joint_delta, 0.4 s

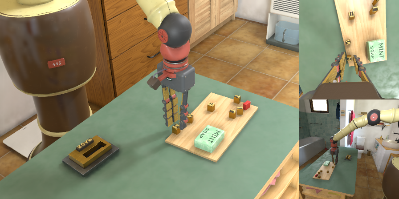R joints -20 40 46 42 0 52 -95, 708 254 850, -1 0 -100, 90 43 -1, 27. Torso joints 280. Camera 1577 -100 1592, -78 25 -58, 35 93 -7

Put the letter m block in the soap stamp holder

R500507499498500496500487
